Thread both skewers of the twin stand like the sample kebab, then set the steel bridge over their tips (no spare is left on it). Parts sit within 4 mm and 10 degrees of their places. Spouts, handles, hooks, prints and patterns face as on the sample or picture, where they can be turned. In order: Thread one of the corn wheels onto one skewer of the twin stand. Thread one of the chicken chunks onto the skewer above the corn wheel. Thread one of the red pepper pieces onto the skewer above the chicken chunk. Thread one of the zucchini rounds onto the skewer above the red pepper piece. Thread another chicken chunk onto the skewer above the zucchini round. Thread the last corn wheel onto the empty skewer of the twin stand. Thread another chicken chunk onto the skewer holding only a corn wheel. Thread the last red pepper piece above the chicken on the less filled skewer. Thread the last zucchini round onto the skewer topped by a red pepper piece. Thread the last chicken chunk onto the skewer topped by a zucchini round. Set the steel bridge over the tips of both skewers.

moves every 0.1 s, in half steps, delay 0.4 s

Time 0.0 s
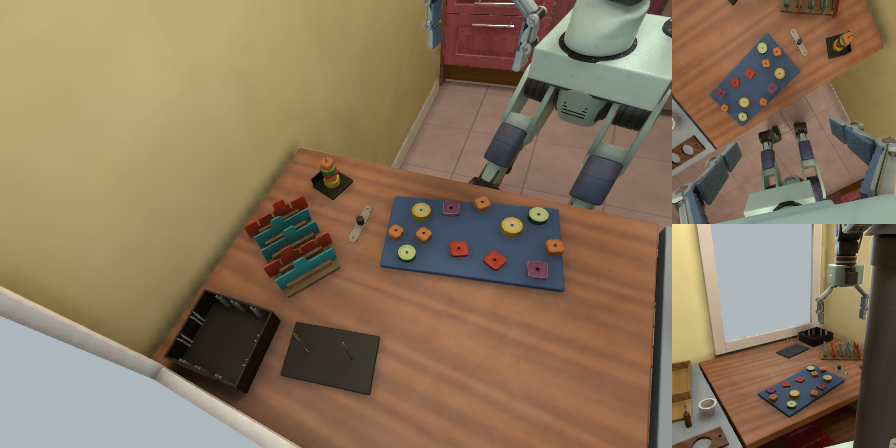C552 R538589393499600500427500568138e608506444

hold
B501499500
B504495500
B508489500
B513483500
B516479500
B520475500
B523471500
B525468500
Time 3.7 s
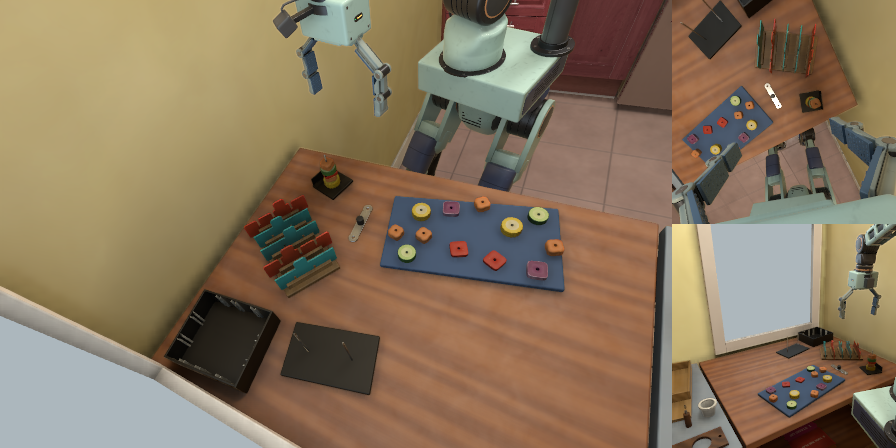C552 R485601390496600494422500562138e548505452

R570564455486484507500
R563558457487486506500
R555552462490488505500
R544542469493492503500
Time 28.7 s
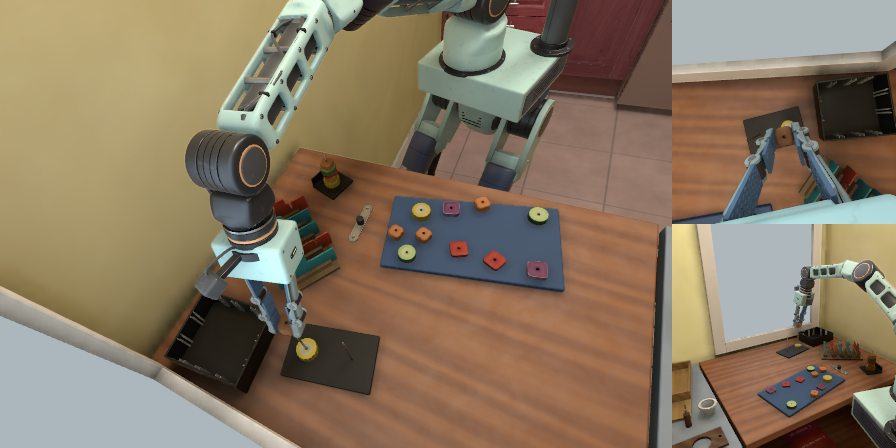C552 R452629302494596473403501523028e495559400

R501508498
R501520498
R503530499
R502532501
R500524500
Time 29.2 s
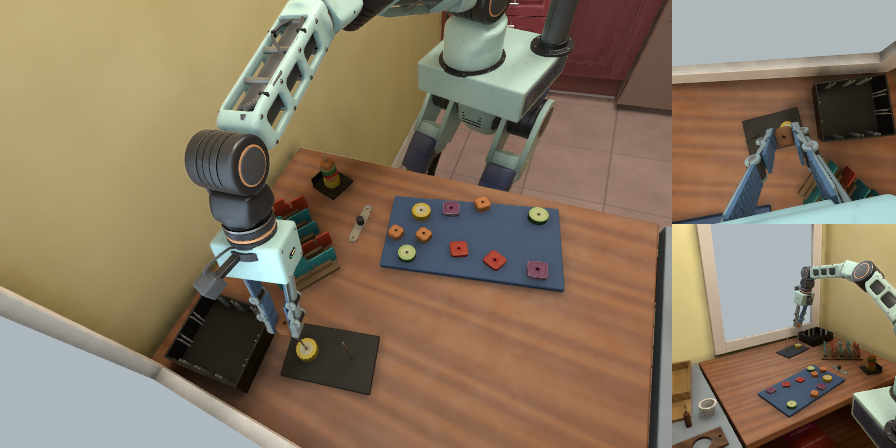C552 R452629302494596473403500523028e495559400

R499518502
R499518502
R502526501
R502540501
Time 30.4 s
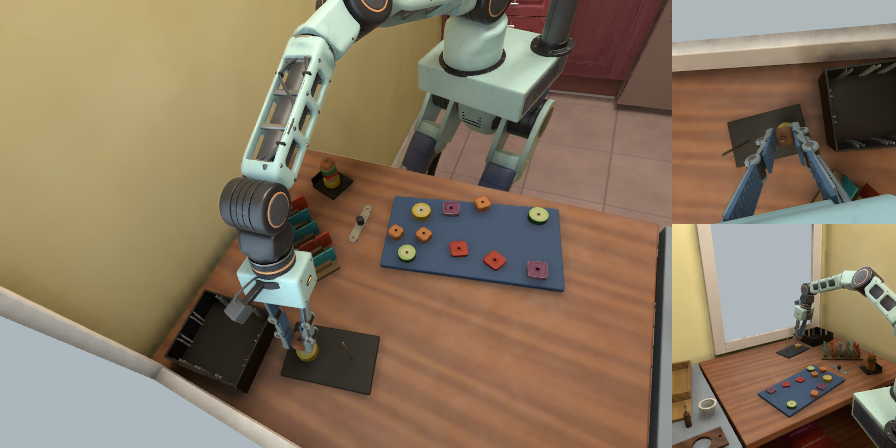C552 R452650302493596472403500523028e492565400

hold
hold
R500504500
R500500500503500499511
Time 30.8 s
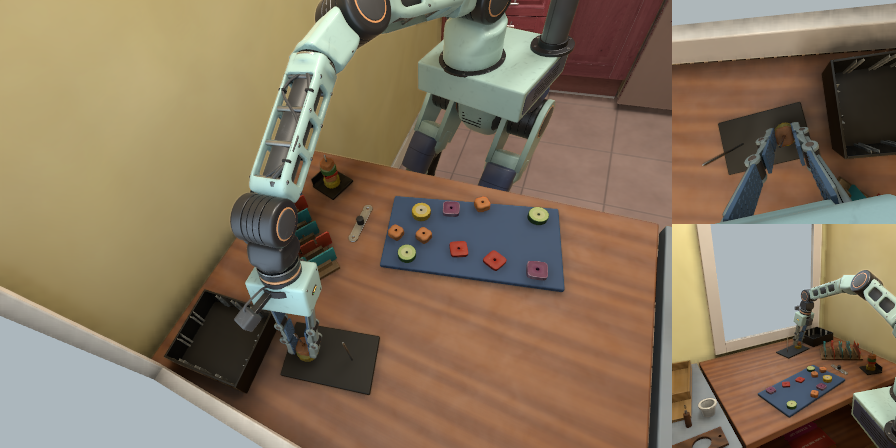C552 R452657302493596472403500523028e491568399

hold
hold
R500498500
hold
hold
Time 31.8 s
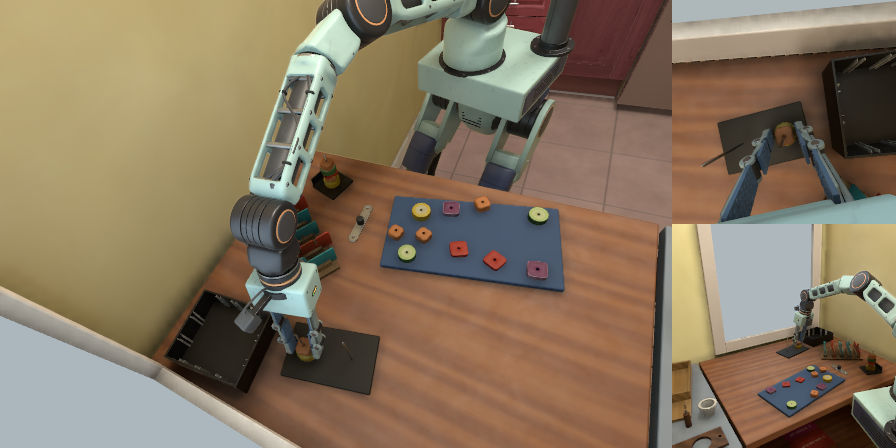C552 R452657302494596473403500523039e492568399

R500422500e505474510
R503414502500500500508
R515424510
R531444518500498500500
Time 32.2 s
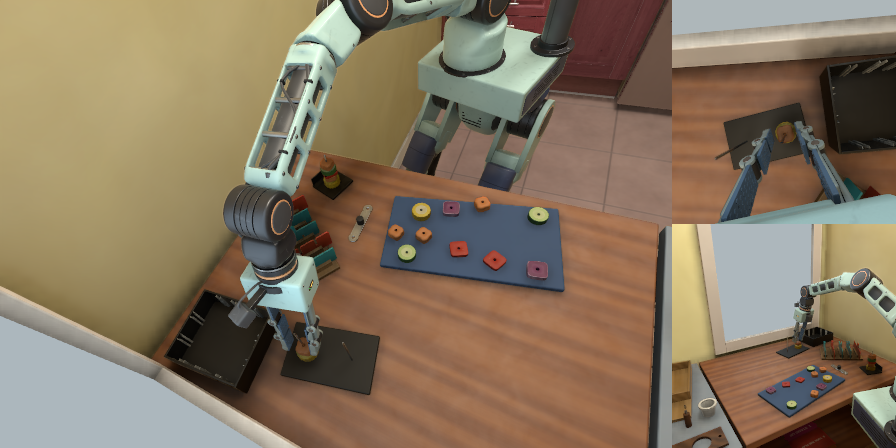C552 R452650302493596473403500523039e492566399

R550470530
R567486541501496498500
R581496548501494498500
R587498554500494500500
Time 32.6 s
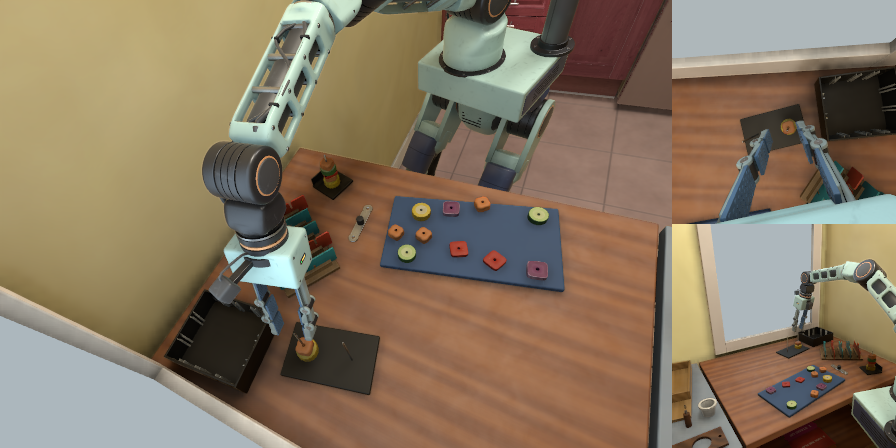C552 R455633304493596473403500523047e494558402

R589500555501494498500
R593500555501492498500e527444546
R591502554501492498500
R590502556501494498500
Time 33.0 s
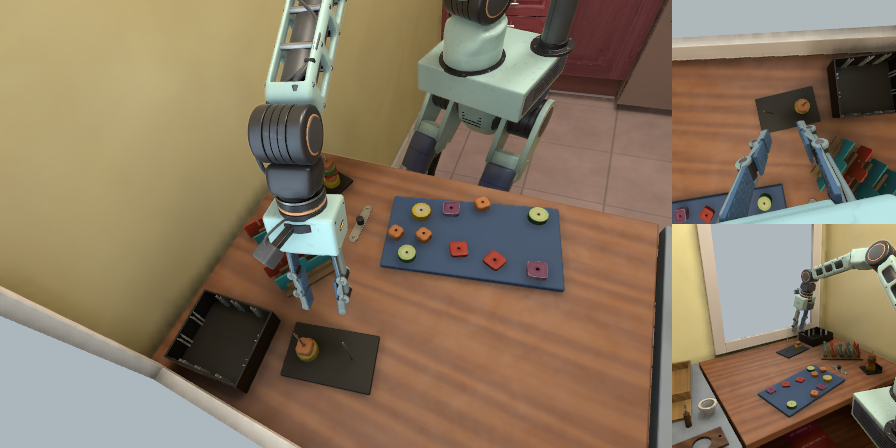C552 R470630312494596473402499520047e497542412

R593500555501494498500
R590500553501492498500
R591500554503492499500
R590500553504494498500
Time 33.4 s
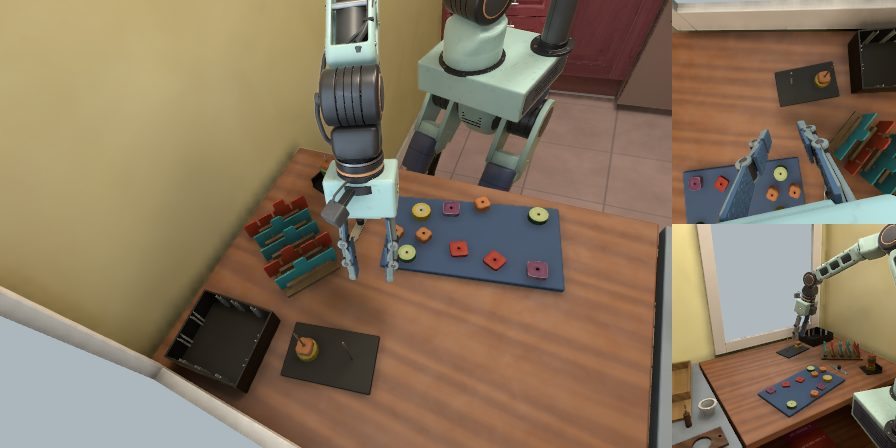C552 R490630325495596472401499515047e504529422

R585504550501492498500
R573514545501494498500e531480522
R562536537501494498500
R546558528501494498500
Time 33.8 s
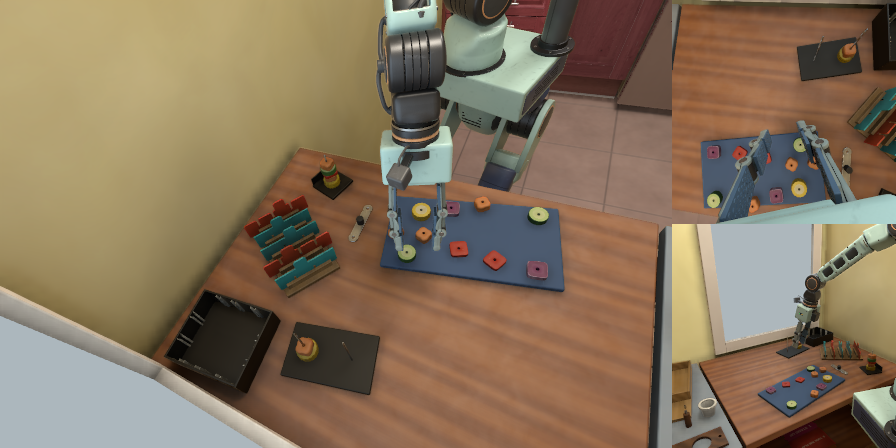C552 R510630336496596472400499510047e516518430

R531572518
R517574511501498498500
R508564505
R503550502
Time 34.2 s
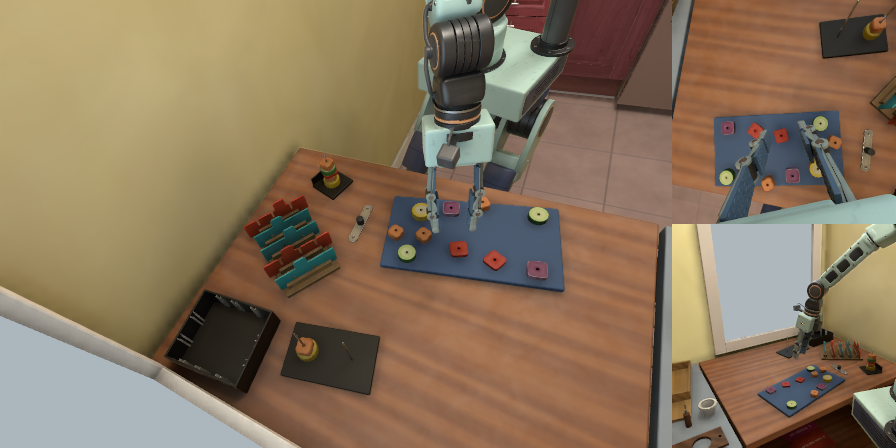C552 R525636346498596472400499505047e524513434

R502534501
R500520500
R498508499
hold
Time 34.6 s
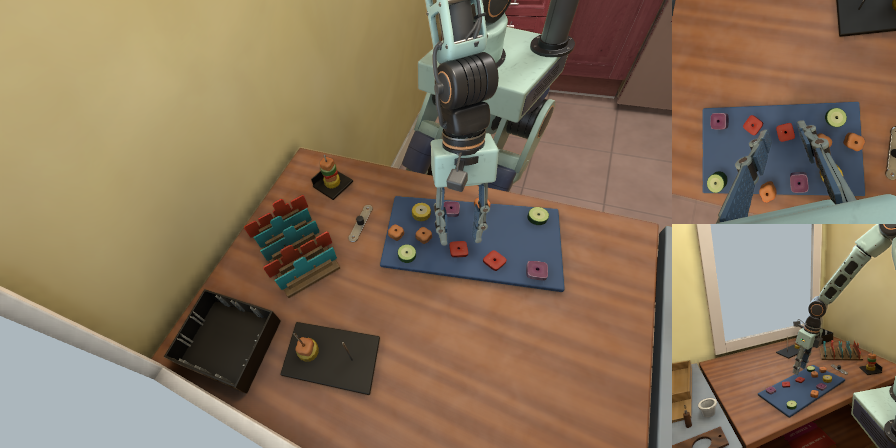C552 R529651348499596472400500504047e522517425

hold
hold
hold
R500508500
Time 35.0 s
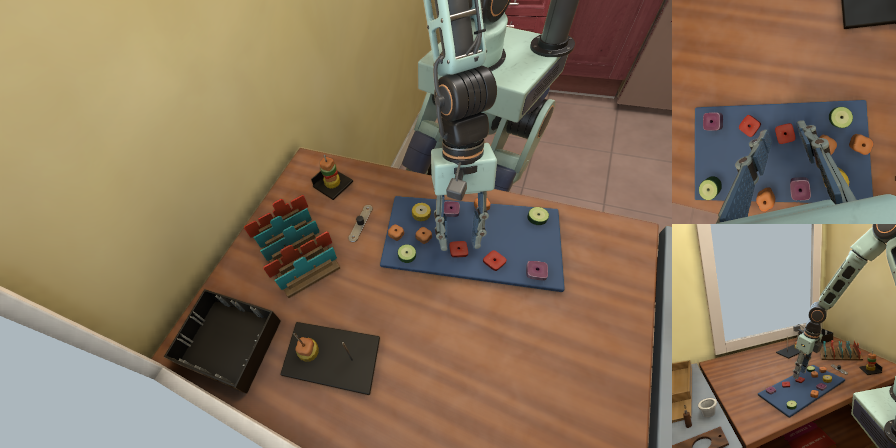C552 R529655348499596472400500504047e522519421

R500518500
R500522500
R499522502
R499516502
R500512500
hold
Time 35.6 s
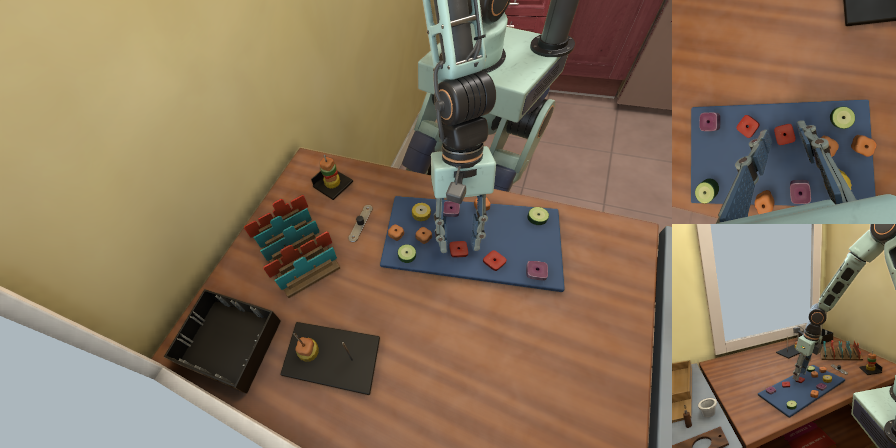C552 R528657347499596472400500504047e522519420

hold
R500500500500500500482
hold
hold
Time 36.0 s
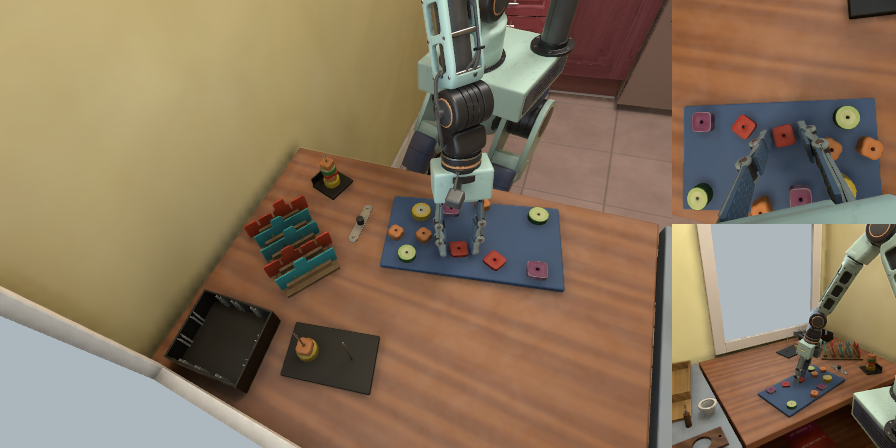C552 R528660348499596472400500504047e523521417

hold
hold
hold
hold
hold
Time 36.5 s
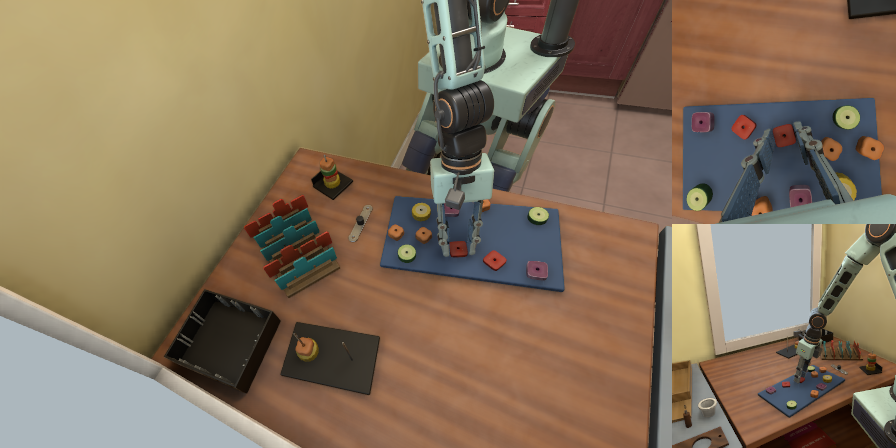C552 R528660348499596472400500504032e523521417

R500490500
R500478500
R498456499
R495438497
R482420488500502500500
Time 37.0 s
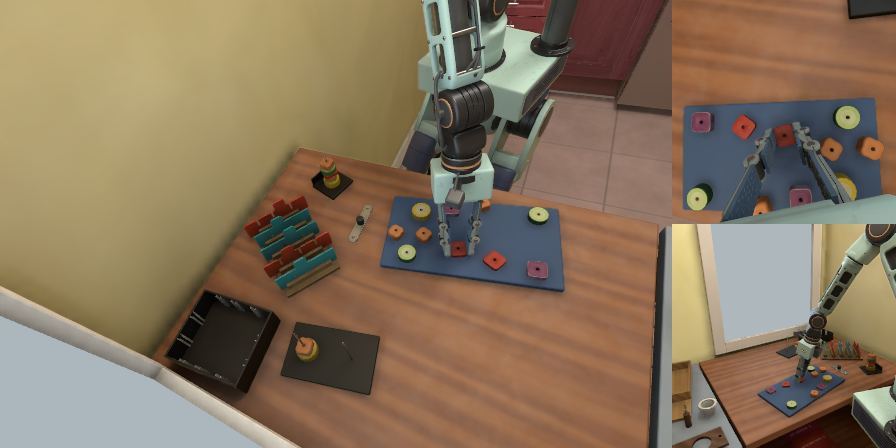C552 R528660348499596472400500504030e523521417

R465416477500504500500
R446424465500506500500
R430438457500506500500e467510514
R420456451501506498500
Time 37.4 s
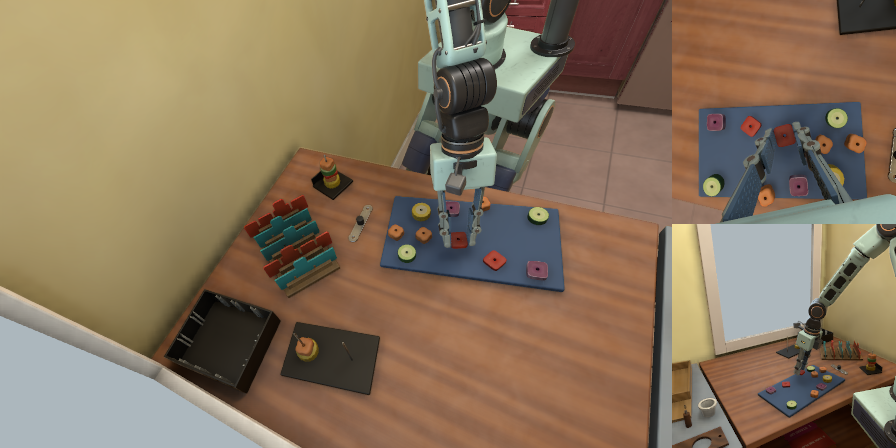C552 R527649347499596472400500504030e522518424

R409468446500508500500
R409480446500508500500
R411486445499508502500
R407492445499508502500
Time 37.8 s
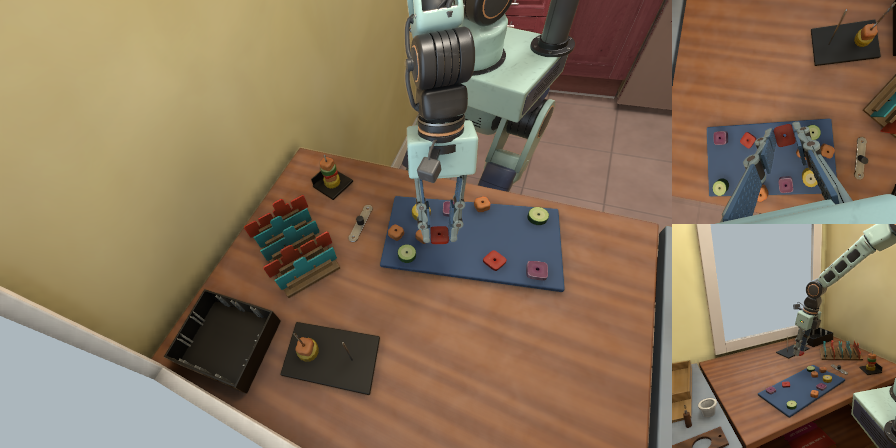C552 R515633339498596473400500508030e519516431

R410496444499506502500
R408498443499508502500
R408500443499508502500
R408500443497508501500e462564456
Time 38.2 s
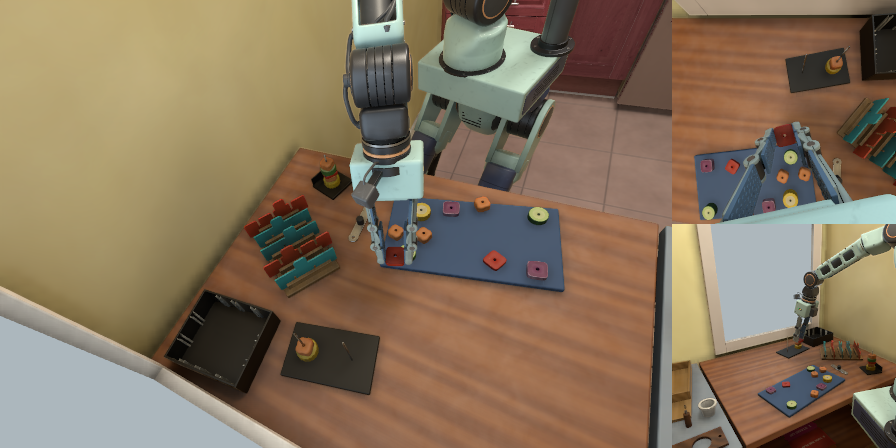C552 R495629328496596473401500514030e509523426

R410502447497506501500e467568455
R418500450499504502500e478570453
R429498455498504503500
R441498462
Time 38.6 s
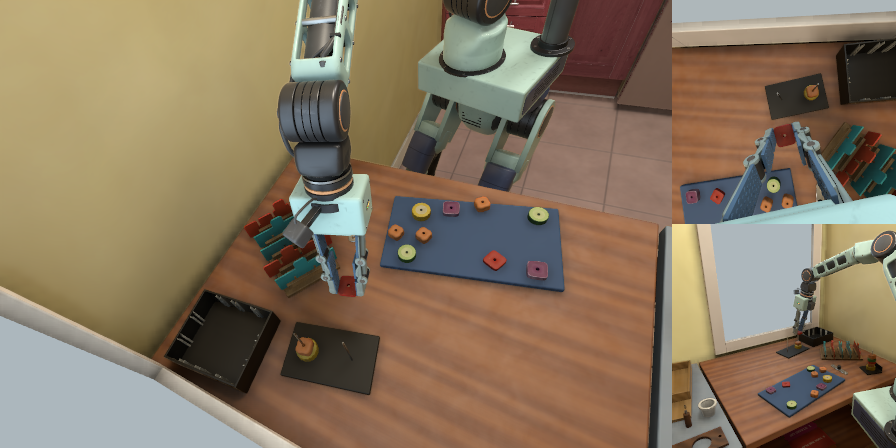C552 R475628315495596474402500519030e501535417

R455498471
R470500481
R483502489
R492498495
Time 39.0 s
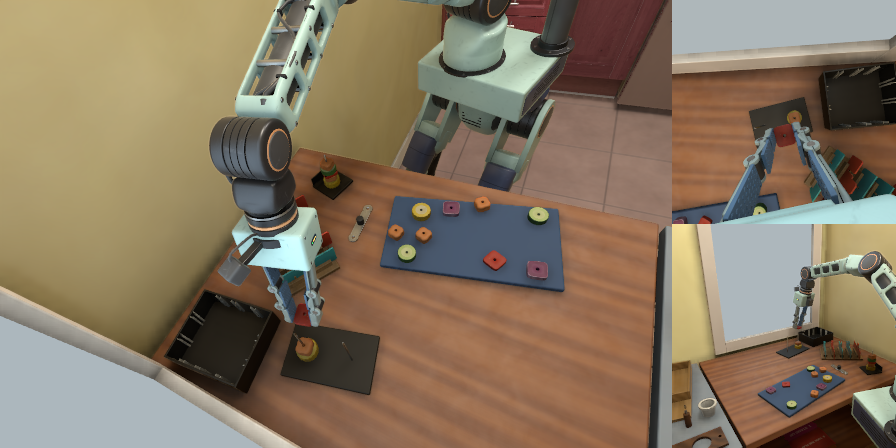C552 R458629305494596474403501523030e495551406

hold
hold
R500500500
hold
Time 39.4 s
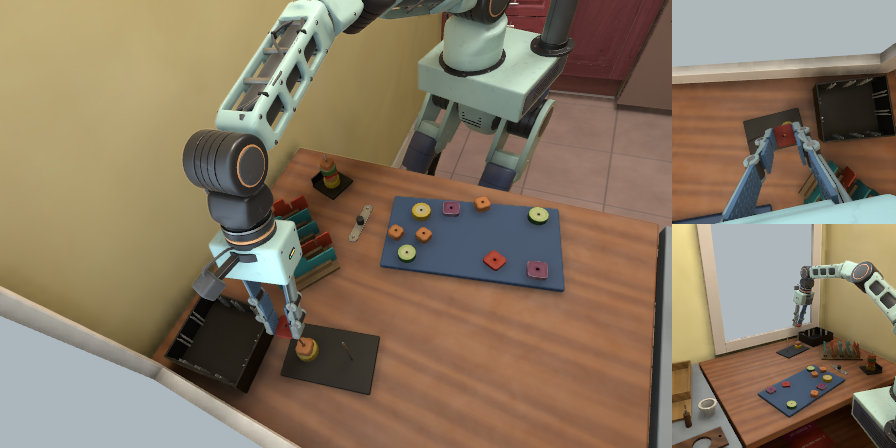C552 R452629302494596473403500523030e495560400

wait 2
R501510503
R502522504
R502530504
R502534504
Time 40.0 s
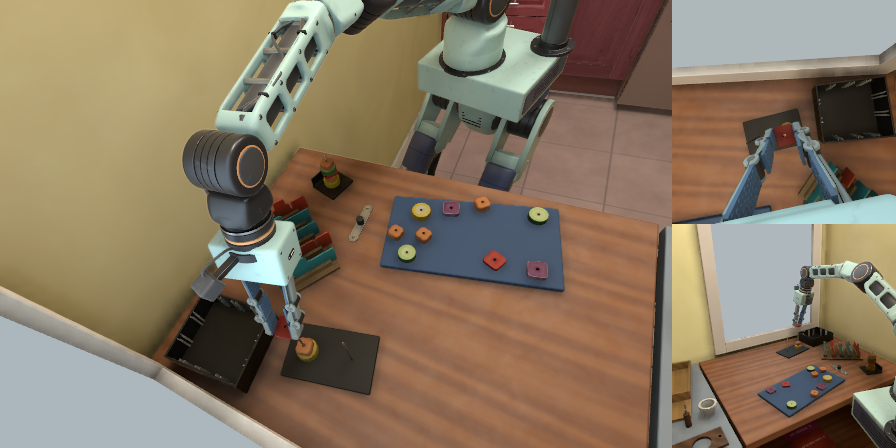C552 R452629301494596473403500523030e495560399

R501528503
R500520500
R500522500
R502530501
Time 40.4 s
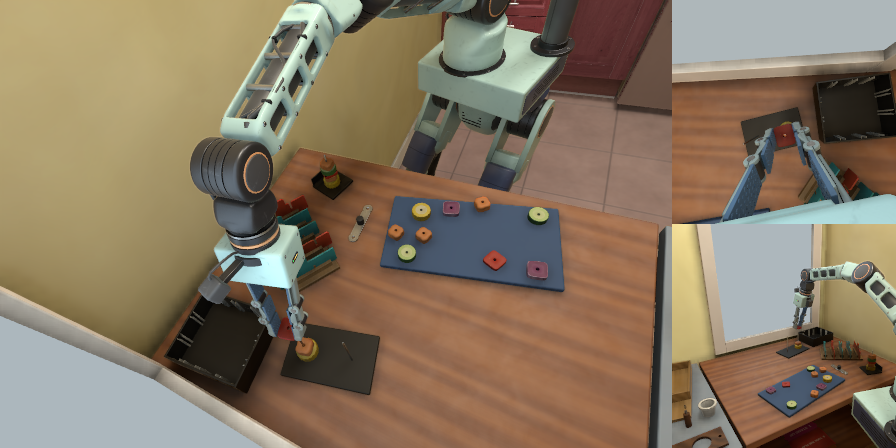C552 R452633302493596473403500523030e494559400

R502544501
R501566503
R501570503
R501560503
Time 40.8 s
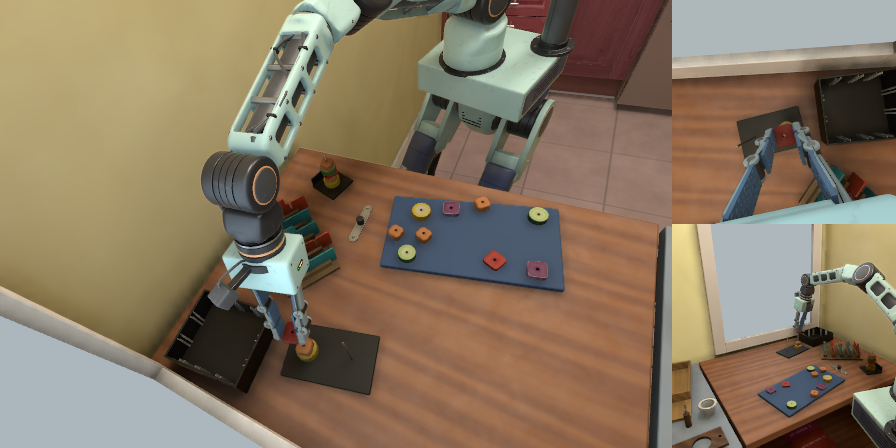C552 R452638302494596473403500523030e493561401

R501546503
R501536503
hold
hold
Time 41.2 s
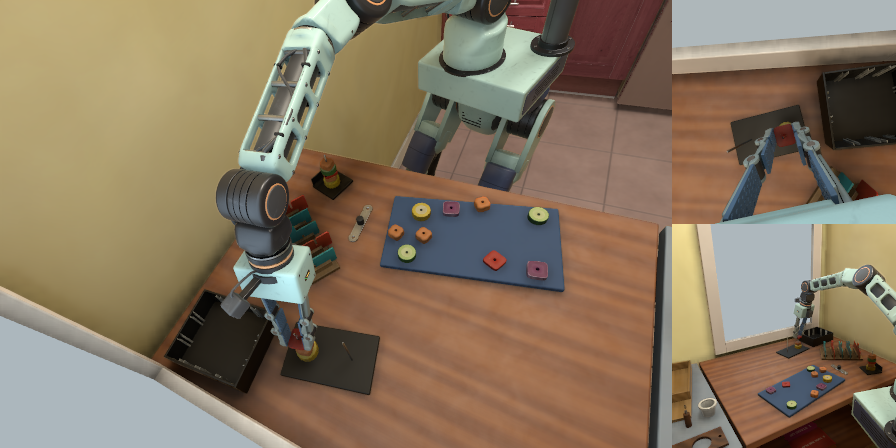C552 R452647302493596472403500523030e492563401

hold
R501516503
R501518503
R501518503
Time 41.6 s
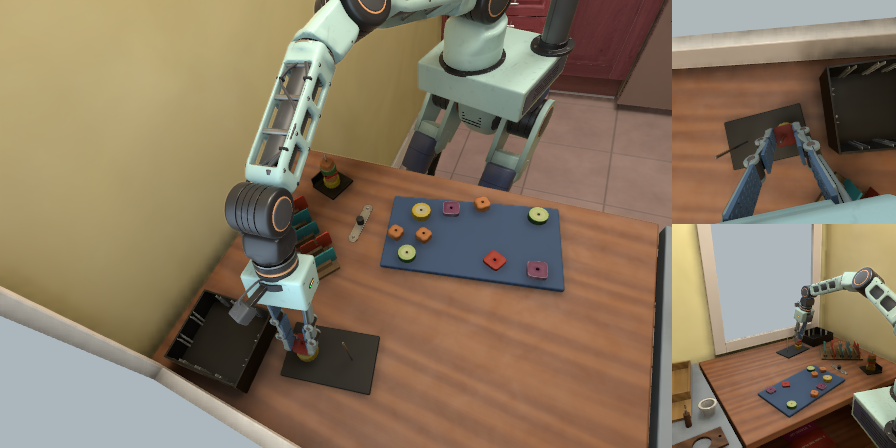C552 R452652302493596472403500523030e491565400

R501518503
hold
hold
R499508502
R499500502503500499511
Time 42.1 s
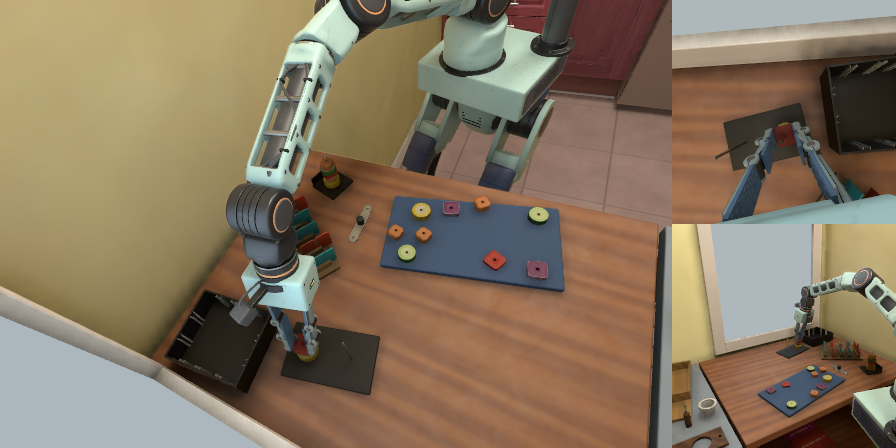C552 R452652302493596472403500523030e491565400

R499498502503500499500
hold
R500498500
hold
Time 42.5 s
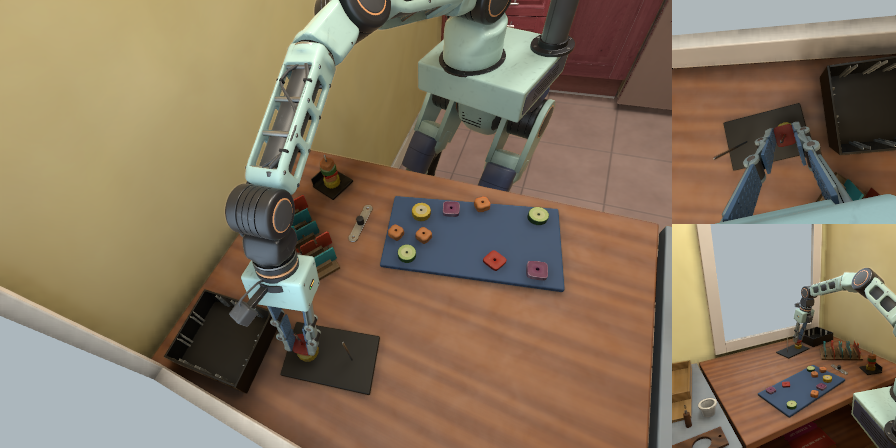C552 R452652302493596472403500523030e491565400

hold
hold
hold
R500492500
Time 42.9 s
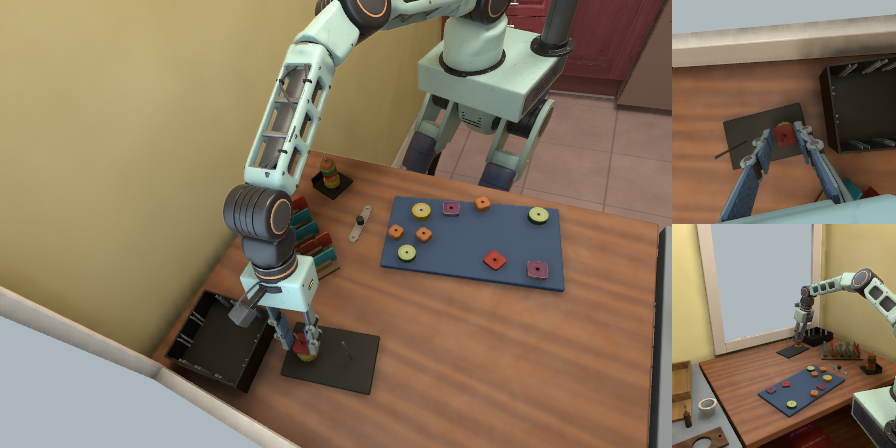C552 R452652302494596473403500523042e492566400

R500478500
R500458500
R500442500
R501426498
R503422499
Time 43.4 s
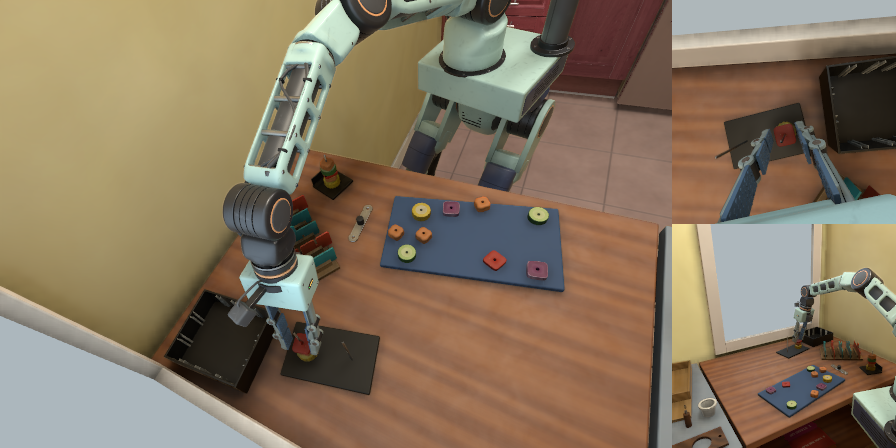C552 R452651302494596473403500523042e492565400

R511428509e505468515
R522440521500500500509
R542454539
R561466556
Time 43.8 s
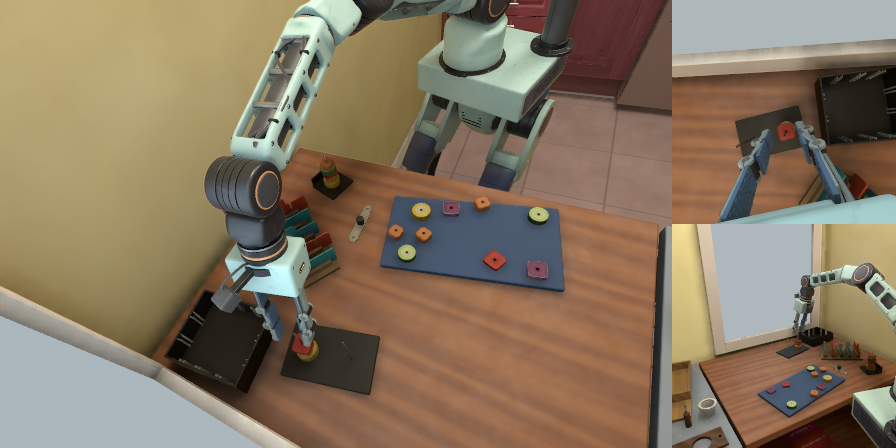C552 R452637302494596473403500523042e493561400

R574480567
R576490570
R578498571
R578504571e533440559
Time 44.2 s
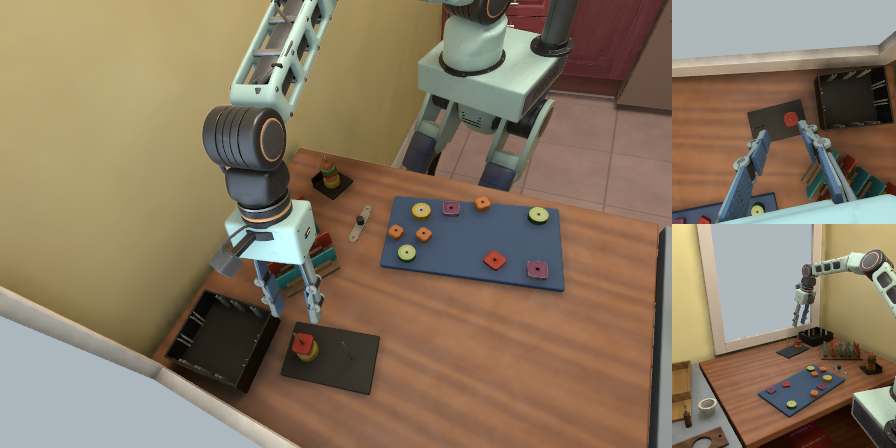C552 R459625308493596473403500523051e495549407

R580512571
R577520569
R574532567
R567544562
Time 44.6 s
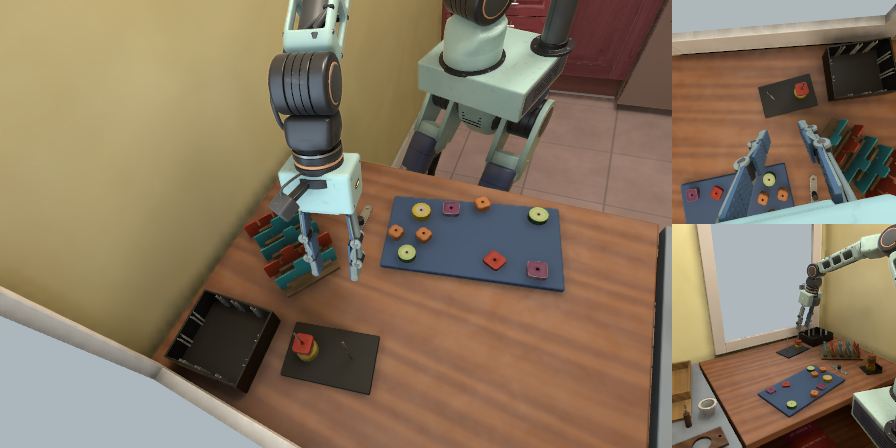C552 R476623324492596472403499523051e502531422

R561562553
R548574543
R532576528
R520574517
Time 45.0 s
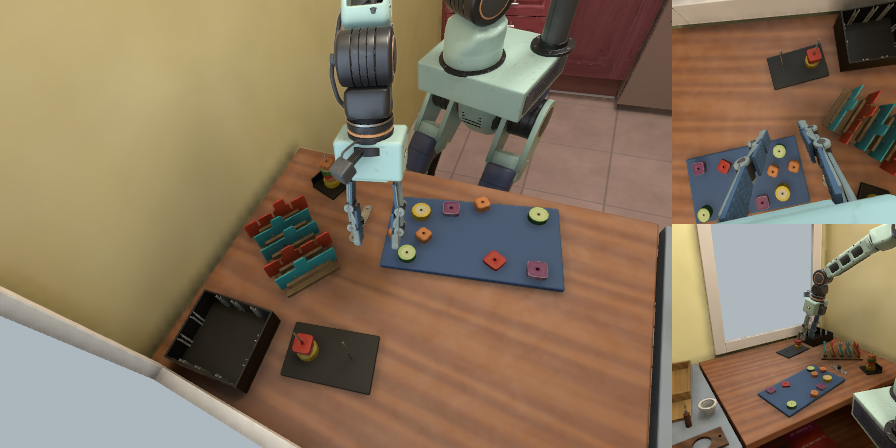C552 R492628339493596472403499523051e511520433

R511562509
R504550505501500498500
R500532500
R500520500
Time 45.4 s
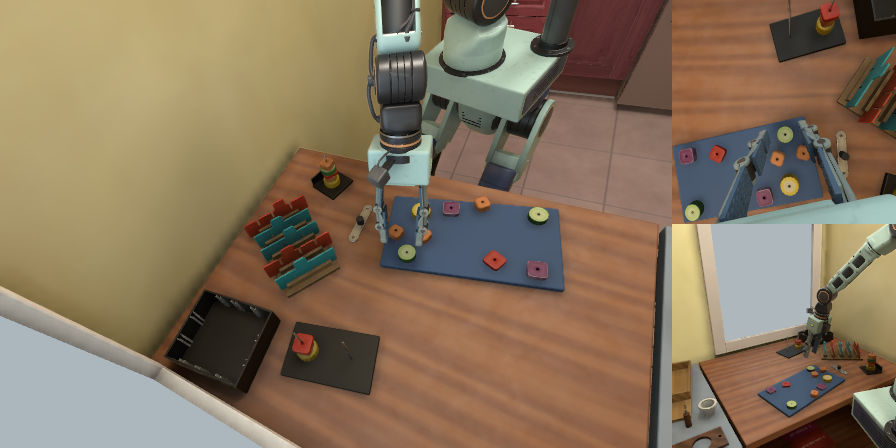C552 R502644347493596473403500523051e515518431

hold
R500502500
hold
hold
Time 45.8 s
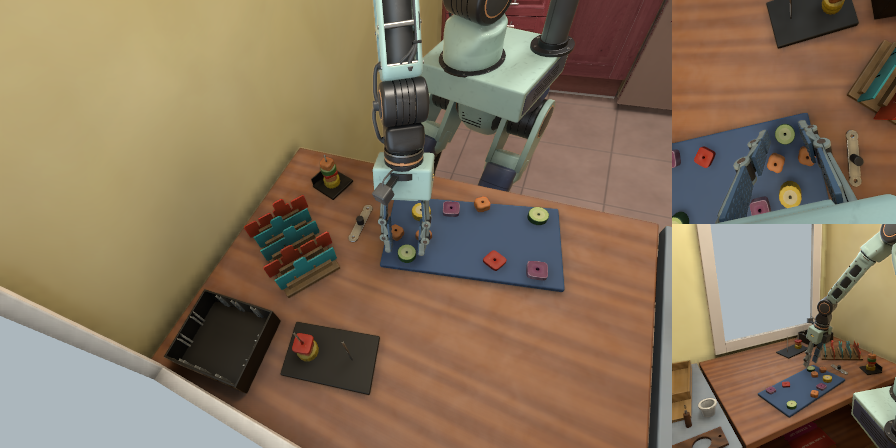C552 R502654347494596473403500523051e513522426

hold
R499508502
R499518502
R500524500
R500522500e491512487
R499516502
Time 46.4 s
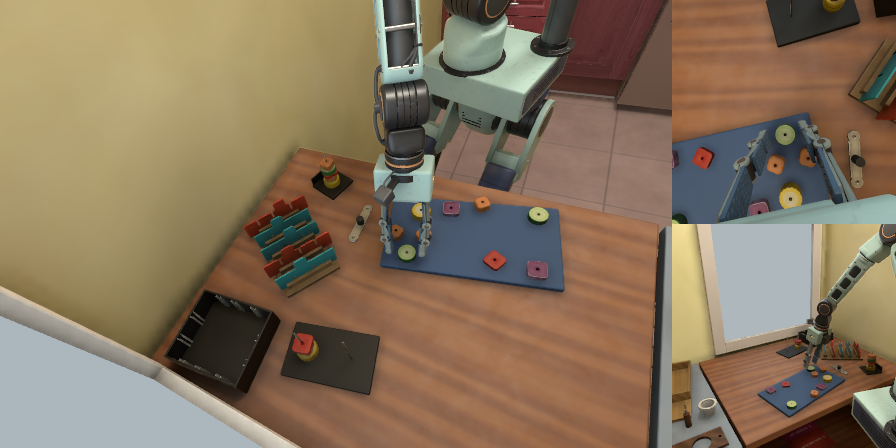C552 R502655347494596473403500523051e513522425

R500512500
hold
hold
hold
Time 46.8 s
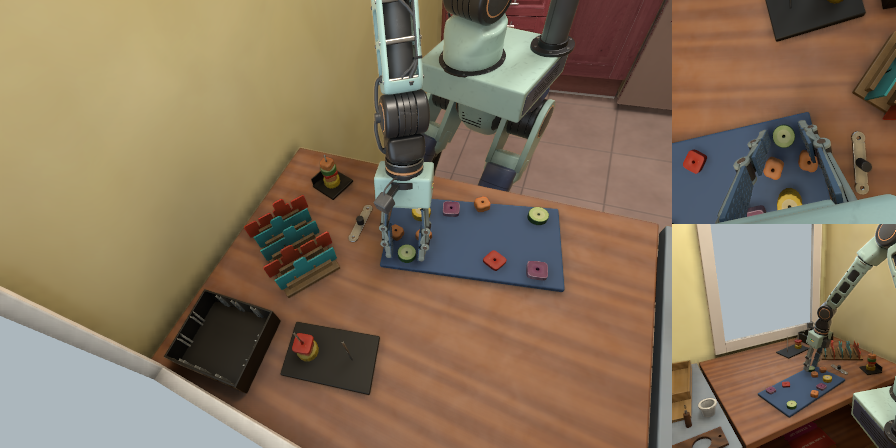C552 R502659348494596473403500523051e512524422

R500500500500500500481
hold
hold
hold
hold
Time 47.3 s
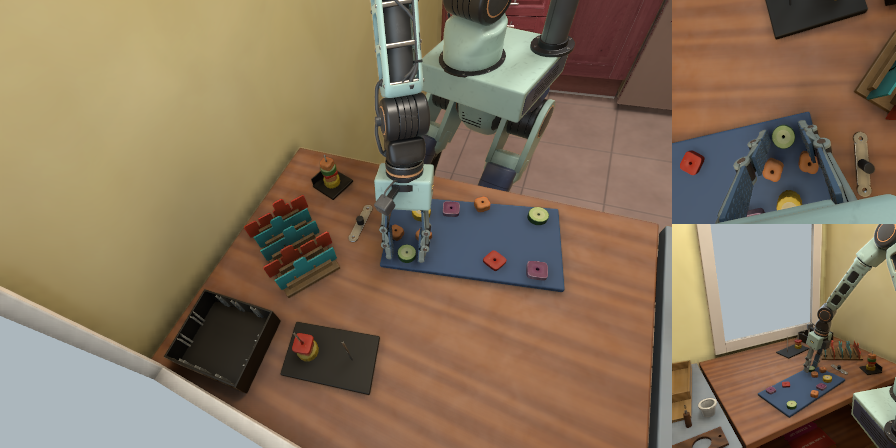C552 R502660347494596473403500523051e511525421

hold
R500500500500500500496
hold
hold
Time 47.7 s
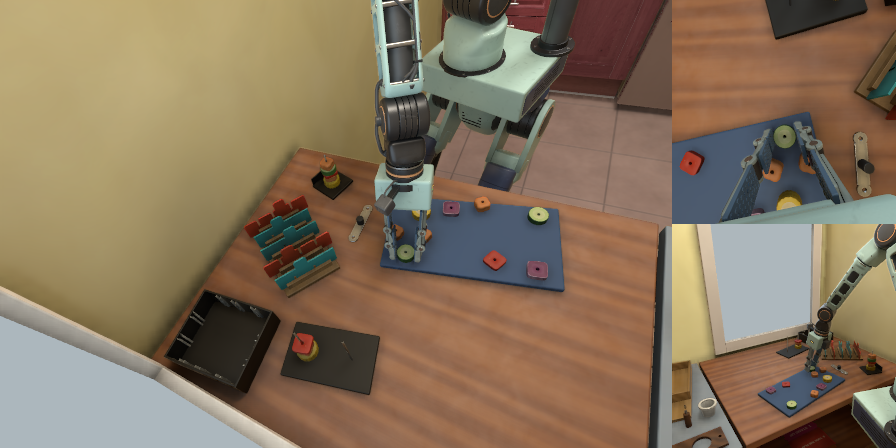C552 R502660347494596473403500523035e511525421

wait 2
R500490500
R500476500
R500454500
R495436497
R482420484
R466414468
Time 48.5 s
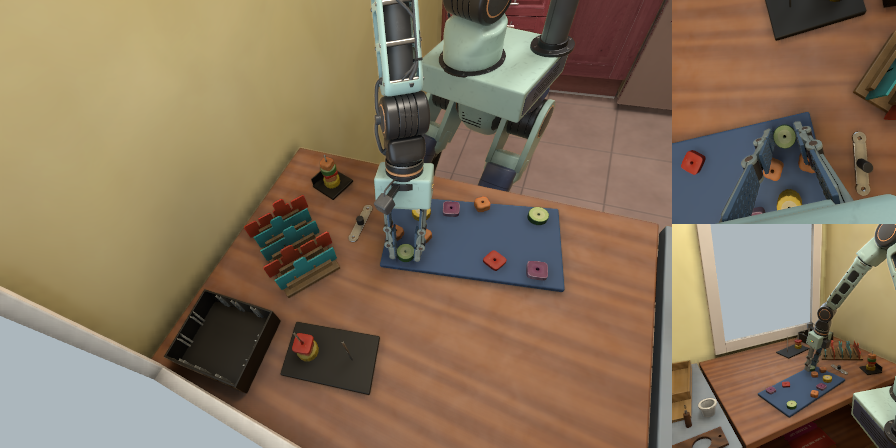C552 R502659347494596473403500523035e511524422

R449424453
R436438440
R426456431
R424470430e453544465
